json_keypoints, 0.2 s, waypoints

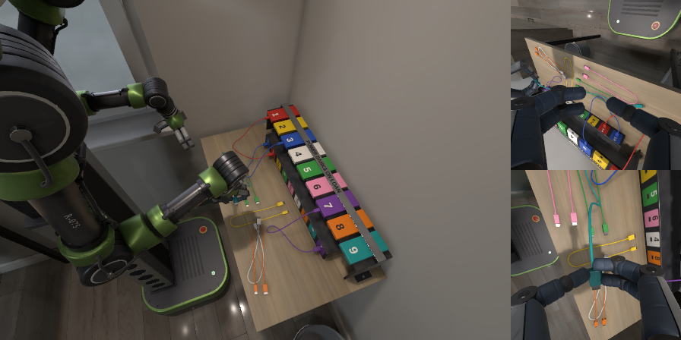R 335 -95 152, 35 12 -93, 93 -15 33, 7, tips 0 -16 127, 12 4 130, -12 12 130. L 229 158 187, 24 -53 -82, 0 84 -54, 25, tips 0 22 130, 12 -20 130, -12 -21 131. Base. Camera 256 -504 910, 20 54 -82, 94 -33 1
{"right": {"points": [293.0, -109.3, 263.7, 322.7, -93.1, 147.8, 347.7, -97.2, 156.7], "thumb": [0.0, -15.7, 127.2], "index": [11.5, 4.2, 130.3], "middle": [-11.5, 12.2, 129.9]}, "left": {"points": [200.1, 221.1, 284.7, 229.2, 176.9, 174.7, 229.1, 139.0, 199.1], "thumb": [0.0, 21.6, 129.7], "index": [11.5, -20.5, 130.4], "middle": [-11.5, -20.7, 130.6]}, "base": [0.0, 0.0, 0.000]}

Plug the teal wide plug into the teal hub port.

{"right": {"points": [280.7, -87.6, 309.4, 328.0, -59.7, 202.3, 345.4, -58.5, 212.1], "thumb": [0.0, -9.3, 124.3], "index": [11.5, -2.4, 125.9], "middle": [-11.5, 6.7, 126.7]}, "left": {"points": [200.3, 221.1, 284.6, 229.4, 177.0, 174.5, 229.3, 139.0, 199.0], "thumb": [0.0, 21.7, 129.7], "index": [11.5, -20.6, 130.3], "middle": [-11.5, -20.8, 130.5]}, "base": [0.1, 0.0, 0.000]}
